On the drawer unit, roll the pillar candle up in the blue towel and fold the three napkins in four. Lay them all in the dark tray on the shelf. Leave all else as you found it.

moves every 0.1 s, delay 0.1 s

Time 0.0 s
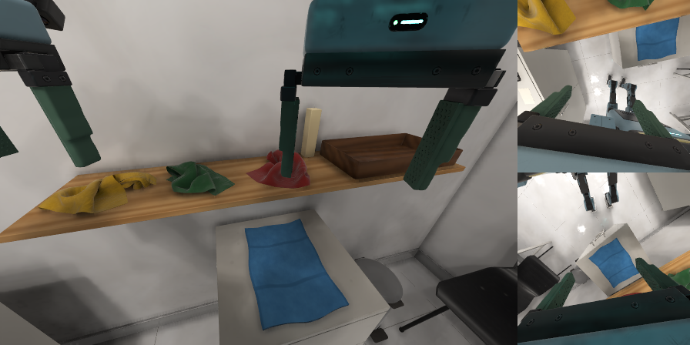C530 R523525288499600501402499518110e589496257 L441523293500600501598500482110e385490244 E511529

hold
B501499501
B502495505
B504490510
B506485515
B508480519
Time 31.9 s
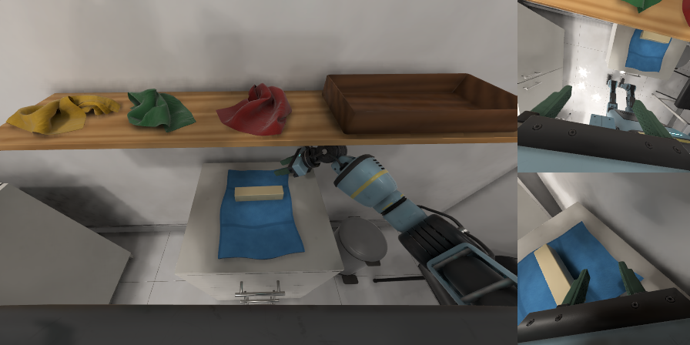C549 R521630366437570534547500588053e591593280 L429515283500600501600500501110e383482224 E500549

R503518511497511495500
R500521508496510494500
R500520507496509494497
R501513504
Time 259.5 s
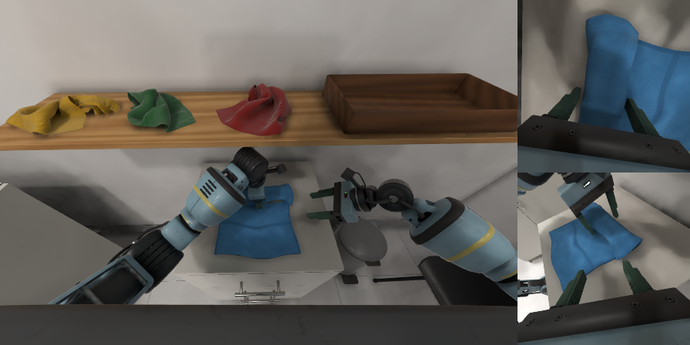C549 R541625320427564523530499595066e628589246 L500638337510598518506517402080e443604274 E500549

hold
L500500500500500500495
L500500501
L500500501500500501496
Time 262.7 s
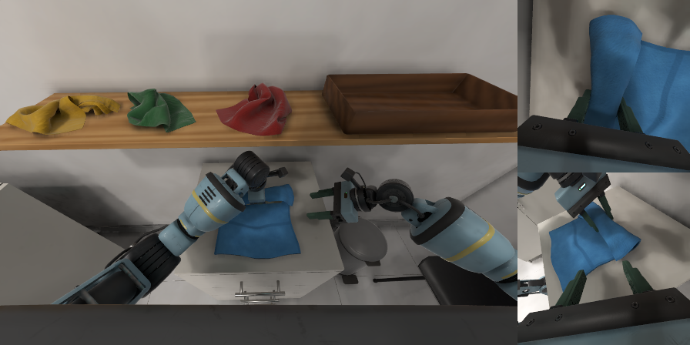C549 R541625320427564523530499595066e628589247 L500636337508594533505532406045e439607271 E500549

L500498496516500500500
L500497497516500500500
L500497496516500501500
L501498496515500501500
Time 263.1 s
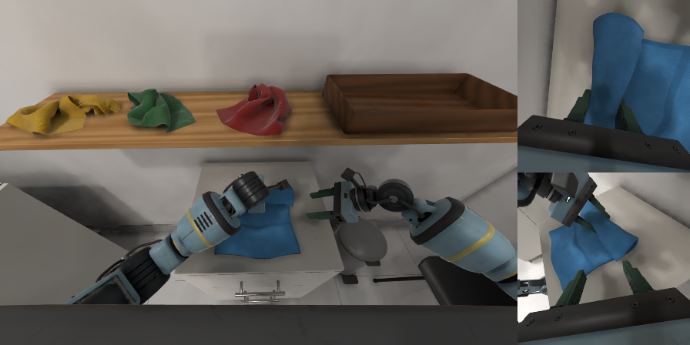C549 R541625320427564523530499595066e628589247 L500635335508585552505551414045e435611267 E500549

L500500496515500501500
L500500496516500501500
L500500496516500501500
L500500496516500500500
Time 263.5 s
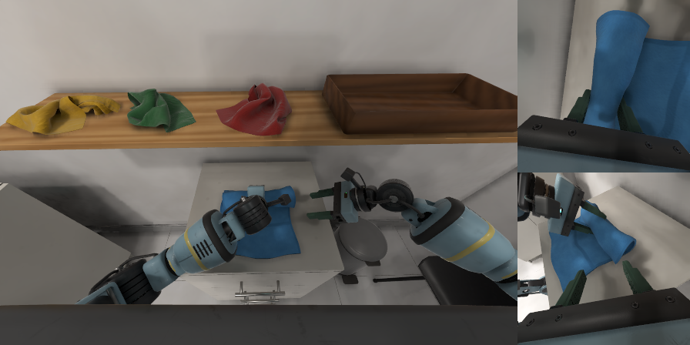C549 R541625320427564523530499595066e628589247 L500635333506569572503572431045e430615260 E500549

L500501496516500500500
L500502496516499501500
L500502497515499501500
L499502497514500501500
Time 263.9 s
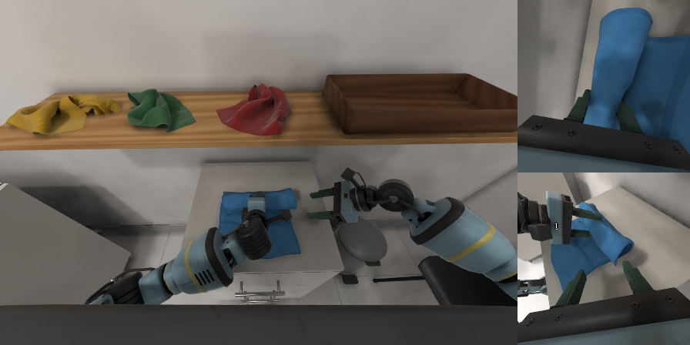C549 R541625320427564523530499595066e628589247 L500636332505553585503585447045e428618255 E500549

L499502498509500500500
L500502499503500500500
hold
L500501501
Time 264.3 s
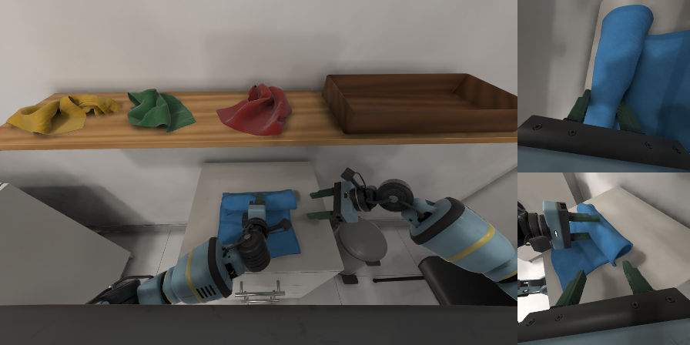C549 R541625320427564523530499595066e628589247 L500636331505543590502590457045e426619252 E500549

L500501501499500500510
L499501501499500500506
L500501499500500500503
L500499489
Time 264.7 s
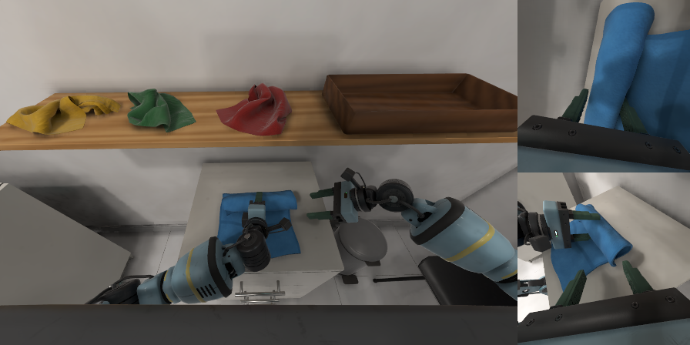C549 R541625320427564523530499595066e628589247 L500636331505543590502590457051e426619252 E500549

L500496478499500500513e496503492
L500496471499500500500e495504489
L500496472498500500506e497504489
L500493481494500500500
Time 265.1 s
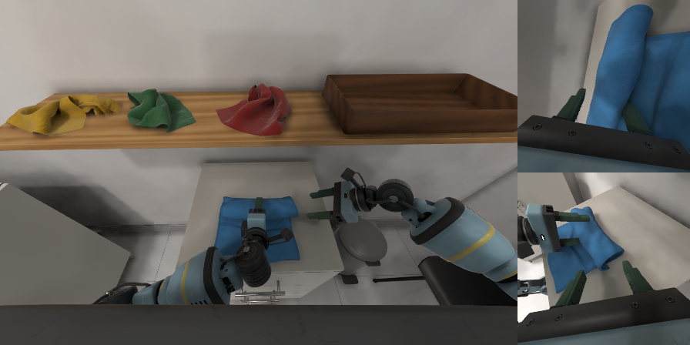C549 R541625320427564523530499595066e628589247 L500634322506543590502590457069e425620249 E500549

L500492489489500500506
L500491494487500499500
L500491494486500499506
L500491494486500500500
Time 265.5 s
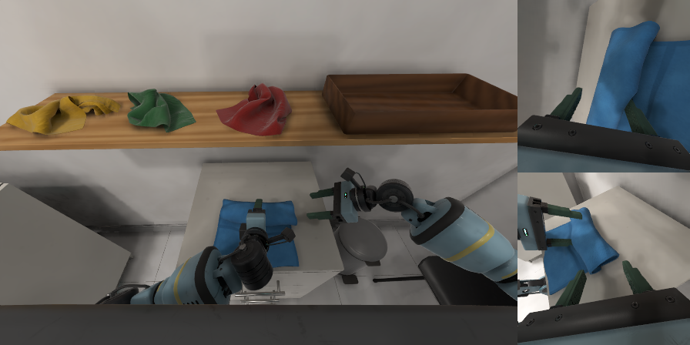C549 R541625320427564523530499595066e628589247 L500631317506557582503582443081e426621248 E500549

L501491493486500500506
L501491492486500499500
L500491493487500499500
L500494496492500500500
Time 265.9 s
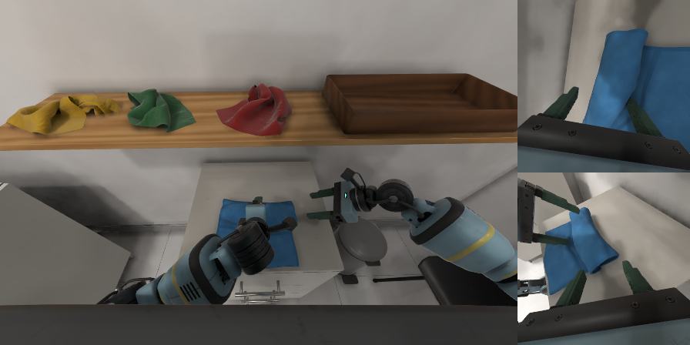C549 R541625320427564523530499595066e628589247 L500627314507573568504568427088e431620251 E500549

hold
hold
L500500500500500500500
L500501501499500500507
L500504504495501500500
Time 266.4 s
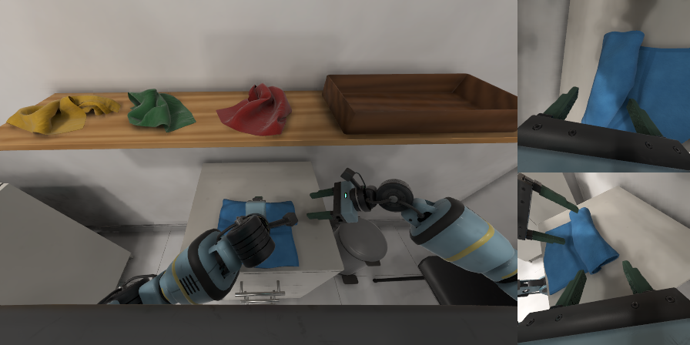C549 R541625320427564523530499595066e628589247 L500626313507576564504564424088e433620253 E500549

L500508507490503499509
L500509508488504499500
L500509508488504499507
L500509508488504499500
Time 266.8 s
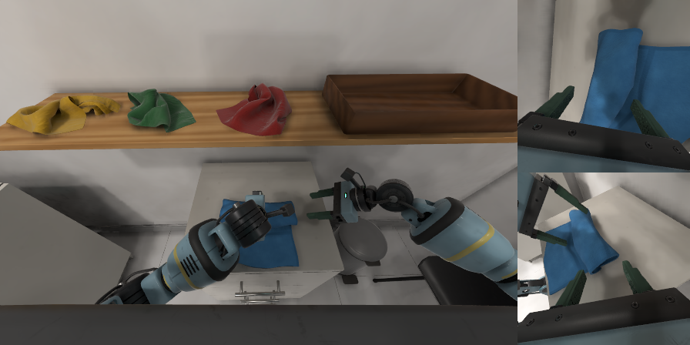C549 R541625320427564523530499595066e628589247 L500630316511586551501551414109e434618256 E500549

L499510507488504499500
L499511505489502500500
L500513504490501500500
L501515503491500500500
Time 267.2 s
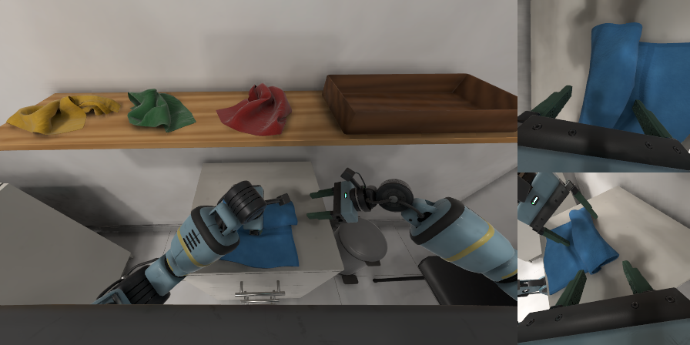C549 R541625320427564523530499595066e628589247 L500634319513592537498537407109e436617258 E500549

L500514503491500501495
L500507503494500501500
L500500504497500500495
L500498504498500500500
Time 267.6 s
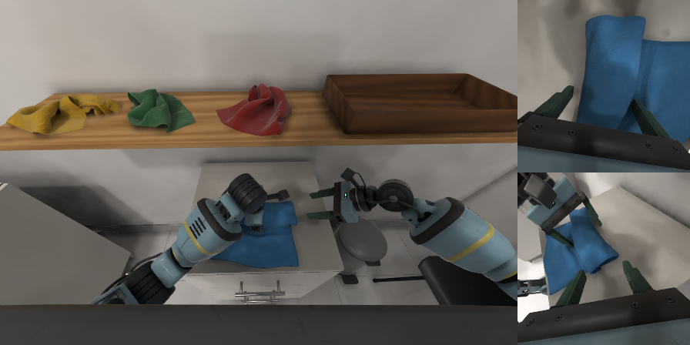C549 R541625320427564523530499595066e628589247 L500638320513596526497527404100e438616260 E500549

L500498504498500500495
L500498504497500500500
L500498504497500500495
L500497504498500500500
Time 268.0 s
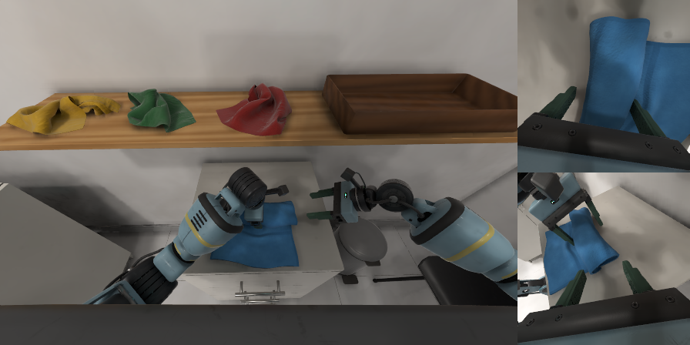C549 R541625320427564523530499595066e628589247 L500638322513597523497523403090e439614262 E500549

L500498503498500500495
L500499500498500500500
L500500497499500500495
L500501495499500500500
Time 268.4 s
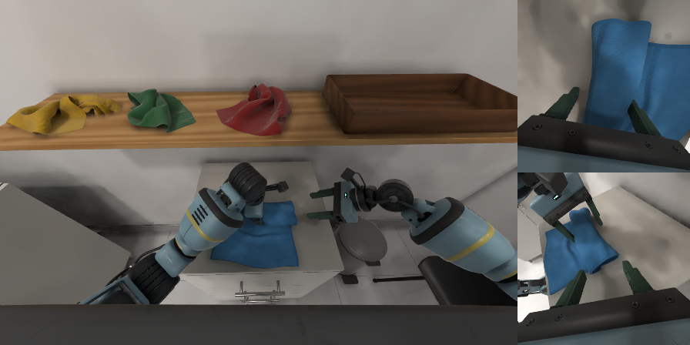C549 R541625320427564523530499595066e628589247 L500637322513597520497520402080e440613264 E500549

L499501494498500500495
L500501494
L500501495499500500495
L500501497
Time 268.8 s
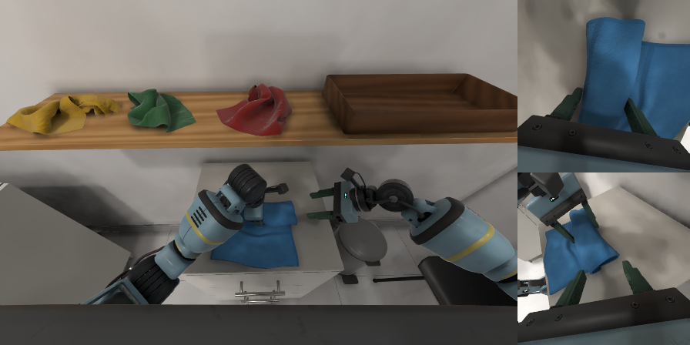C549 R541625320427564523530499595066e628589247 L500637320513598518497518402070e440614263 E500549

L500501499499500500495
hold
L500500500500500500495
hold
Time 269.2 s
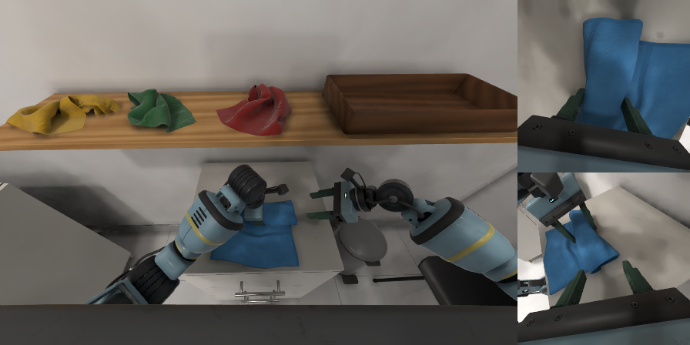C549 R541625320427564523530499595066e628589247 L500637320513598517498518402060e440614263 E500549

L500500500500500500495
hold
L500500500500500500495
hold
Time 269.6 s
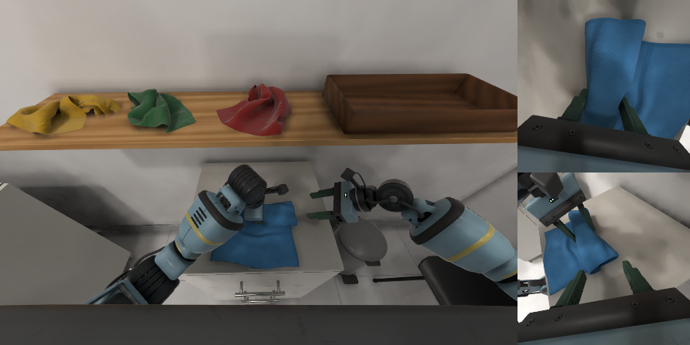C549 R541625320427564523530499595066e628589247 L500637320513598517498518402051e440614263 E500549

L500500499500500500495
hold
L500500500500500500495
hold
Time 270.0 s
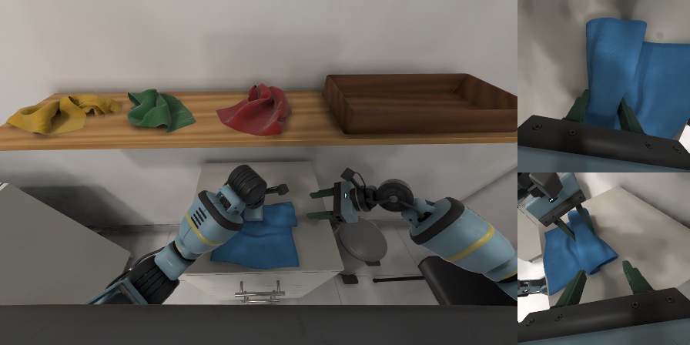C549 R541625320427564523530499595066e628589247 L500637319513598517497518402046e440614263 E500549

L500501500500500500495
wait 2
L500499505505499500500
L500498509510499500500
L500498511512500500500
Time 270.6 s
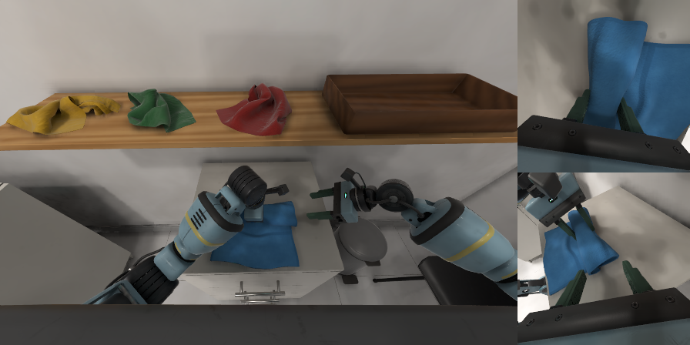C549 R541625320427564523530499595066e628589247 L500637321512597522498522403046e440614263 E500549

L500498511512500499504
L500498511512500499500
L500498511513500500500
L500499511513500500500
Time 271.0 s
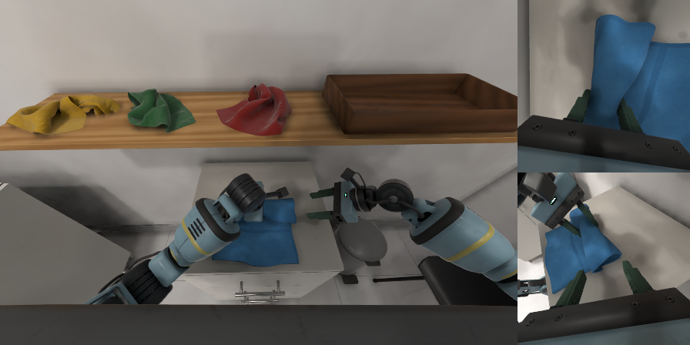C549 R541625320427564523530499595066e628589247 L500636325513591539498539408046e437615261 E500549

L500499510512500499500
L500499510512500499500
L500499510512500500510
L500500506507500500504
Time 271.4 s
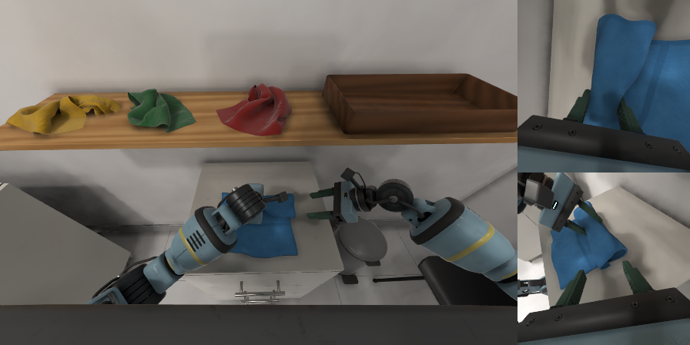C549 R541625320427564523530499595066e628589247 L500636330514583555498555417046e433616259 E500549

L500500501501500500511
L500502495494500500500
L500502491487500500525
L500500489484500501500
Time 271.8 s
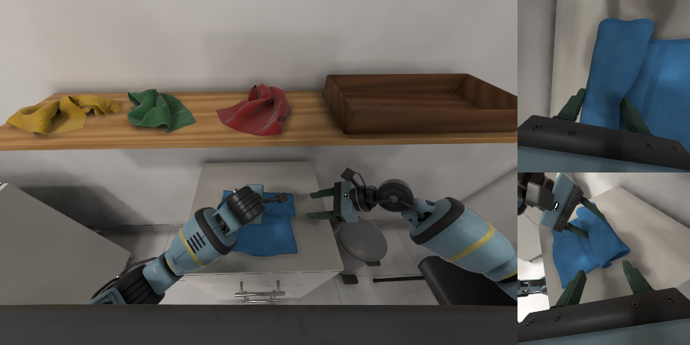C549 R541625320427564523530499595066e628589247 L500636329514584553498554416070e433616258 E500549

L500498488484500501513
L500497488484500501500
L500496487484500501500
L501496487490500500500
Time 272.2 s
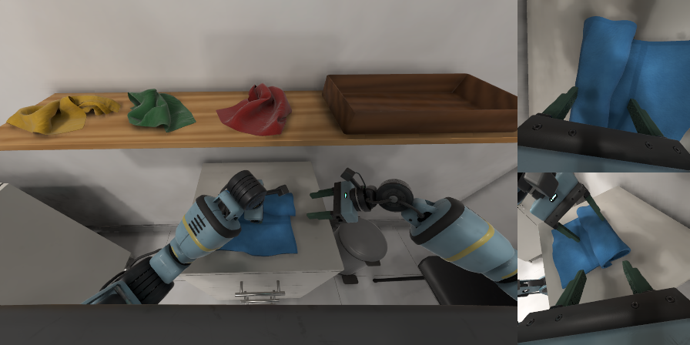C549 R541625320427564523530499595066e628589247 L500635324513594531498532405090e437614262 E500549

L500498487
L499500487
L499500488
L500501488
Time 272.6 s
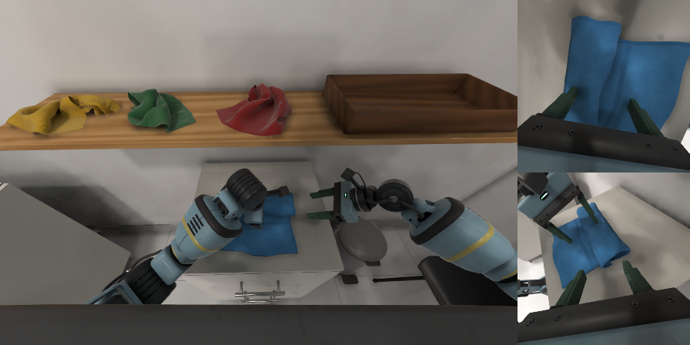C549 R541625320427564523530499595066e628589247 L500634318513596526498526404090e438615261 E500549

L500502488
L500503489
L500502493501500500496
L501496503505500500500
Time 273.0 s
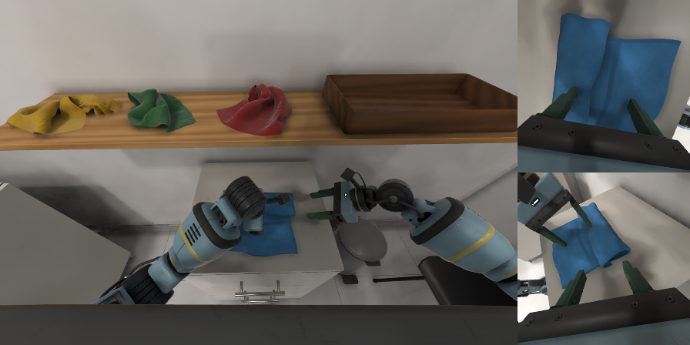C549 R541625320427564523530499595066e628589247 L500635314513596526498526404089e438617259 E500549

L501490512508500500500
L500492510506500500500
hold
hold
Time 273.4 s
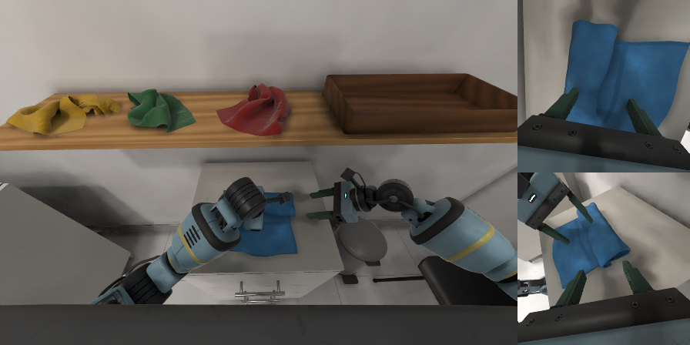C549 R541625320427564523530499595066e628589247 L500633317513593534498534406086e437616259 E500549

hold
L500499512499500500505
L500498524498500500510
L500497529498500500500
L500498526497500500497
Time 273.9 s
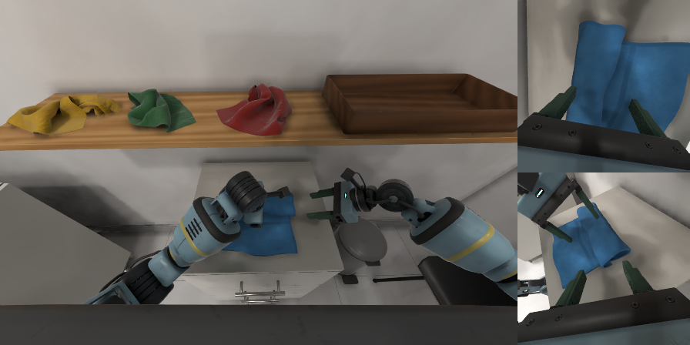C549 R541625320427564523530499595066e628589247 L500632323513594532498533405096e438613264 E500549

L500504517496500500500
L500512508494500500497
L500516503494500500500
L500515502494500500500
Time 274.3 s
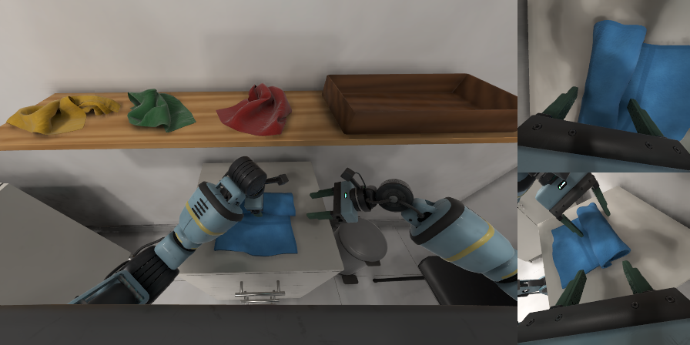C549 R541625320427564523530499595066e628589247 L500635330513596525498525403090e441610267 E500549

L500509501496500500500
hold
L500500500
hold
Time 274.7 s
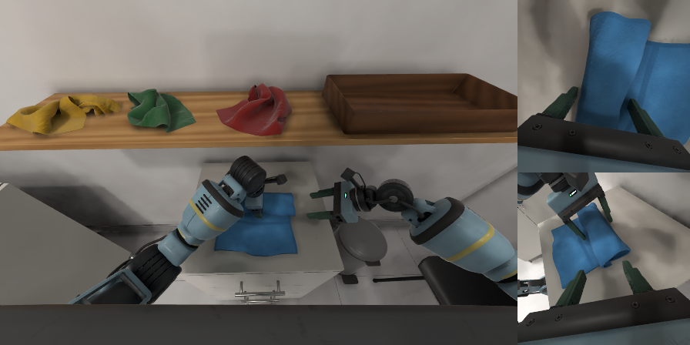C549 R541625320427564523530499595066e628589247 L500638330513597520498521402090e441610268 E500549

L500500500500500500495
hold
L500499501499500500495
L500498501498500500495
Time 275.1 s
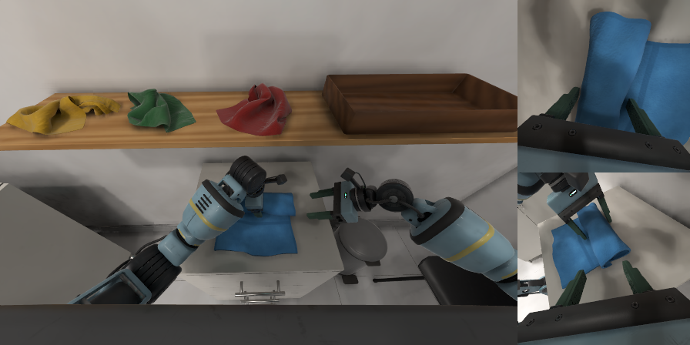C549 R541625320427564523530499595066e628589247 L500638330513597520498521402082e441610268 E500549

L500498501498500500495
L500499502498500500495
L500499501499500500495
L500499500499500500495
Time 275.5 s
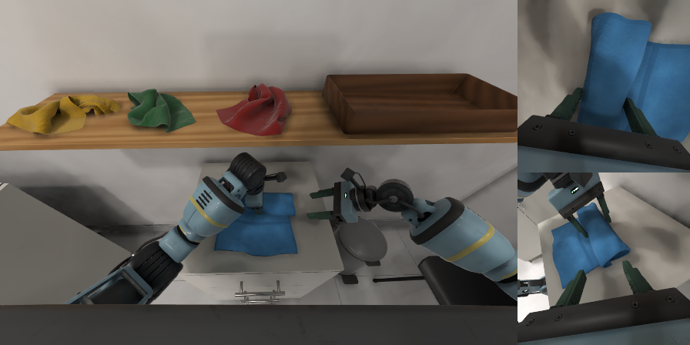C549 R541625320427564523530499595066e628589247 L500638331513598517498518402072e442609269 E500549

L500500500500500500495
L500500500500500500495
L500500500500500500495
L500500500500500500495
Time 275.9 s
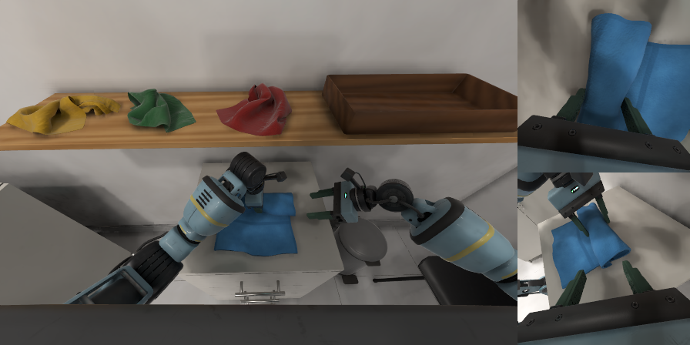C549 R541625320427564523530499595066e628589247 L500638331513598517498518402062e442609269 E500549

L500500500500500500495
L500500500500500500495
L500500500500500500495
L500500500500500500495
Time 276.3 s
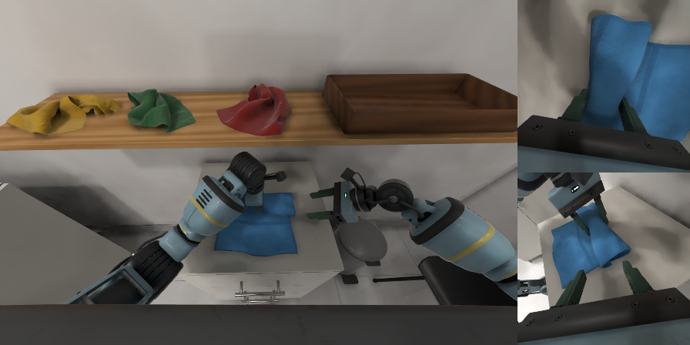C549 R541625320427564523530499595066e628589247 L500637331513598517498518402053e442609269 E500549

L500500499500500500495
L500500499500500500495
L500501500500500500495
L500501500
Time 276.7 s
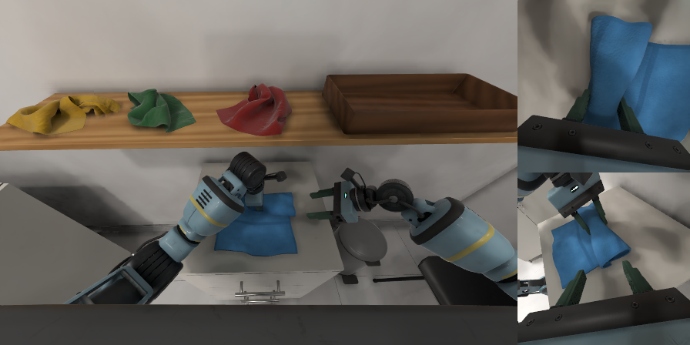C549 R541625320427564523530499595066e628589247 L500637331513598518498518402047e442609269 E500549

L500501500499500500495
hold
L500501500500500500504
hold
